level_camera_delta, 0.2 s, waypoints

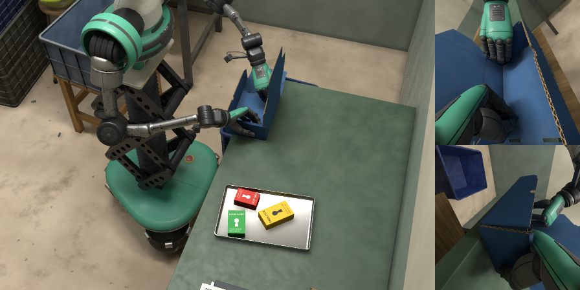R 88 1528 1334, 72 65 -25, 32 2 95, 5, tips 16 35 123, 21 55 124, 4 55 125, -12 55 121, -28 55 110. L 142 1531 1505, 30 95 1, -8 2 100, 0, tips 16 -38 124, 22 -51 126, 2 -47 124, -12 -45 120, -26 -47 109. Base. Camera 2409, -2 77 64, 100 3 0

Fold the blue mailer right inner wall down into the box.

R501513502500500499495t501515495i500497499m500497499r500498499l500500500 L499499498500500500500t503463480i496525488m503506496r500500500l499500500 B500500500
